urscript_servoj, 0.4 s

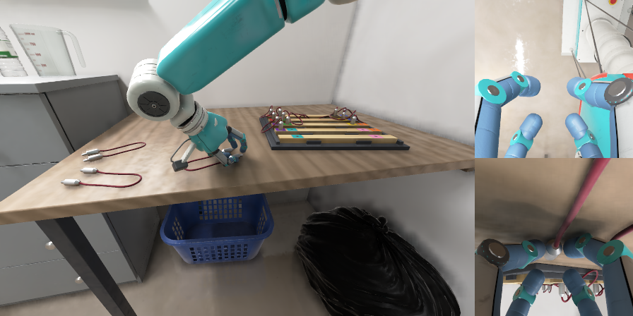R joints 99 9 -110 68 79 -92 99, 527 -107 21, 31 -63 -71, 85 -14 50, 26, tips 0 -19 123, 20 0 123, 0 20 124, -21 0 124. L joints 150 92 -112 134 -39 93 18, 232 280 309, -17 0 -99, 70 -71 -12, 34, tips 0 24 123, 24 0 123, 0 -24 123, -24 0 123. Torso joints 368. Base. Head -14 29. Camera 166 -23 206, 85 -22 -48, -25 -97 0
servoj([1.7213, 0.1557, -1.9169, 1.1783, 1.3860, -1.6040, 1.7287]) # right
rq_move(203) # right
set_thumb([0.000, -0.019, 0.123]) # right
set_index([0.020, 0.000, 0.123]) # right
set_middle([0.000, 0.020, 0.124]) # right
set_ring([-0.021, 0.000, 0.124]) # right
servoj([2.6164, 1.6079, -1.9463, 2.3452, -0.6887, 1.6255, 0.3143]) # left
rq_move(186) # left
set_thumb([0.000, 0.024, 0.123]) # left
set_index([0.024, 0.000, 0.123]) # left
set_middle([0.000, -0.024, 0.123]) # left
set_ring([-0.024, 0.000, 0.123]) # left
set_torso([0.368])
set_base([0.000, 0.000, 0.0000])
set_head([-0.2510, 0.4976])

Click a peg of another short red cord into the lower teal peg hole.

servoj([1.7115, 0.1493, -1.9211, 1.1709, 1.3806, -1.6000, 1.7312]) # right
rq_move(255) # right
set_thumb([0.000, 0.009, 0.104]) # right
set_index([-0.018, 0.000, 0.093]) # right
set_middle([0.000, -0.018, 0.094]) # right
set_ring([0.018, 0.000, 0.094]) # right
rq_move(185) # left
set_index([0.024, 0.000, 0.124]) # left
set_middle([0.000, -0.023, 0.123]) # left
set_ring([-0.024, 0.000, 0.124]) # left
set_base([0.000, 0.000, -0.0001])
